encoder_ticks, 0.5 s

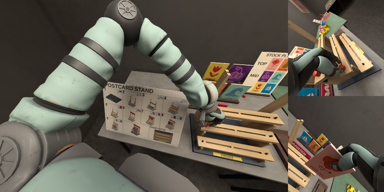R joints 90 108 -54 117 122 -74 45, 450 -330 420, 16 5 -99, 95 25 17, 3, tips 13 31 105, 21 46 106, 6 47 106. L joints 121 27 -112 106 74 -25 67, 407 -108 160, 0 0 -100, -43 90 0, 12, tips 13 -27 105, 20 -52 105, 5 -51 106. Torso joints 254. Base. Head 28 44. Camera 124 36 576, 55 34 -77, 47 -88 -6
3068,3271,1432,3381,3434,1206,2563,3,13,31,105,21,46,106,6,47,106,3422,2358,773,3254,2895,1763,2805,12,13,-27,105,20,-52,105,5,-51,106,254,0,0,2048,2367,2551

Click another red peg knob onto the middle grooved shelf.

3068,3269,1432,3378,3434,1206,2562,0,14,35,104,20,44,105,6,45,105,3390,2349,777,3244,2859,1752,2823,0,13,-31,105,20,-42,105,5,-48,105,253,0,0,2048,2366,2551
